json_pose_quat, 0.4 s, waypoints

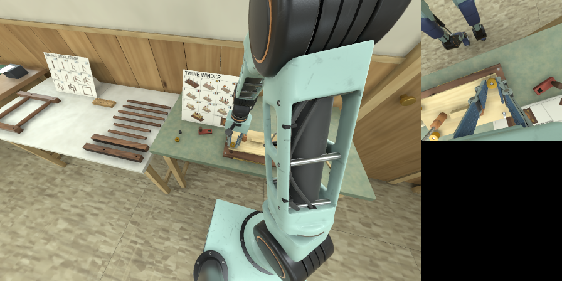R 395 153 109, -2 0 -100, 4 100 0, 25. Base. Camera -11 155 691, 55 16 -82, 27 -96 0
{"arm": {"position": [0.395, 0.153, 0.109], "rotation": [0.008, -0.022, -1.000, 0.002], "gripper": 0.025}, "base": [0.000, 0.000, 0.000]}

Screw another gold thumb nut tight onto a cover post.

{"arm": {"position": [0.394, 0.153, 0.109], "rotation": [0.005, -0.479, -0.878, 0.002], "gripper": 0.015}}
